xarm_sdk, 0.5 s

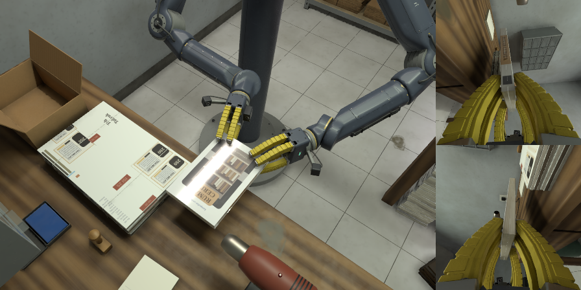R 577 228 93, 95 32 0, -1 2 -100, 18. L 583 326 95, 87 -49 0, 0 0 100, 18. Camera 1024 520 845, -47 -33 -82, -58 82 0
right.set_servo_cartesian([576.8, 227.9, 93.0, -90.1, 1.1, -71.0])
right.set_gripper_position(140)
left.set_servo_cartesian([583.0, 326.1, 94.5, 90.1, 0.1, 60.7])
left.set_gripper_position(140)

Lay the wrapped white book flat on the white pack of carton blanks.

right.set_servo_cartesian([592.7, 133.0, 115.5, -90.1, 0.1, -71.0])
right.set_gripper_position(29)
left.set_servo_cartesian([598.3, 230.6, 119.4, 89.6, -0.3, 60.8])
left.set_gripper_position(25)
